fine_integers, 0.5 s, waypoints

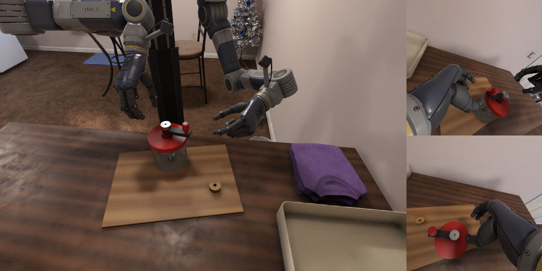R 523 -126 232, 19 20 -96, 70 -71 -1, 46, tips 15 16 124, 23 77 125, 6 77 125, -10 40 66, -22 39 59. L 591 57 188, -30 -86 -41, -95 33 0, 30, tips 15 -16 124, 15 -77 125, 6 -44 75, -10 -41 66, -21 -39 59. Base. Camera 1004 -111 556, -70 21 -68, 29 96 0
52265,-12583,23155,-27787,-11413,-3917,4619,1508,1584,12424,2339,7666,12500,584,7739,12505,-1004,3997,6576,-2150,3884,5941,59064,5680,18751,12056,-16931,7869,2994,1462,-1561,12377,1516,-7719,12538,640,-4391,7456,-999,-4063,6568,-2121,-3924,5931,0,0,0

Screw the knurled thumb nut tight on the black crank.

50143,-17258,25443,-24945,-12619,-7219,4601,1494,1596,12424,2375,7662,12494,587,7745,12501,-1005,3985,6506,-2126,3887,5951,60316,9280,20456,12051,-16944,7855,2961,1469,-1567,12379,1499,-7770,12523,643,-4394,7378,-1007,-4108,6512,-2088,-3930,5936,-9,22,2
